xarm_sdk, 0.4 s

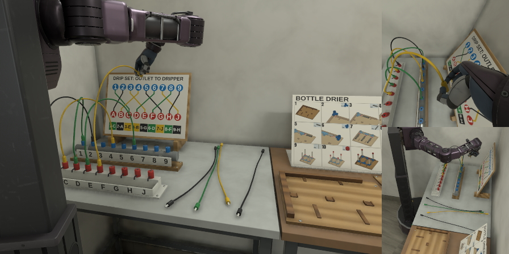R 495 -240 351, -43 16 -89, 77 58 -26, 3, tips 16 28 90, 15 48 92, 6 38 53, -9 36 47, -18 35 42. Base. Camera -542 -323 420, 96 -11 -27, -12 -99 -1
arm.set_servo_cartesian([495.2, -239.9, 351.4, -163.5, -21.8, 120.9])
arm.set_gripper_position(27)
arm.move_thumb(16.1, 27.9, 90.5)
arm.move_index(15.2, 48.5, 91.9)
arm.move_middle(5.6, 37.6, 52.6)
arm.move_ring(-8.5, 35.9, 46.7)
arm.move_little(-18.4, 34.8, 42.3)
base.move(0.0, 0.0, 0.0)

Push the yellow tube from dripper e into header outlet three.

arm.set_servo_cartesian([461.7, -270.6, 352.0, -163.2, -22.1, 116.3])
arm.set_gripper_position(0)
arm.move_thumb(16.6, 34.3, 87.9)
arm.move_index(17.0, 42.4, 89.3)
arm.move_middle(5.7, 37.6, 52.5)
arm.move_ring(-8.8, 35.2, 47.3)
arm.move_little(-18.1, 34.8, 42.2)
base.move(14.2, -5.0, 3.9)
